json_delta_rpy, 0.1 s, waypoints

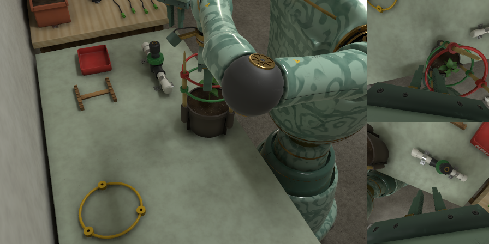R 389 -293 207, 0 0 -100, 75 -66 0, 24. L 362 43 229, -1 0 -100, -29 -96 1, 24. Base. Camera 546 719 793, -12 -69 -71, -98 18 0

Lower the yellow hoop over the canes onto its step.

{"right": {"position": {"x": -0.3, "y": 0.1, "z": 0.2}, "rotation": {"roll": 0.0, "pitch": -0.1, "yaw": -0.1}}, "left": {"position": {"x": 33.4, "y": 21.4, "z": 24.4}, "rotation": {"roll": 0.0, "pitch": 0.4, "yaw": -0.5}}, "base": {"forward": -0.1, "left": -0.1, "turn_left": 0.0}}
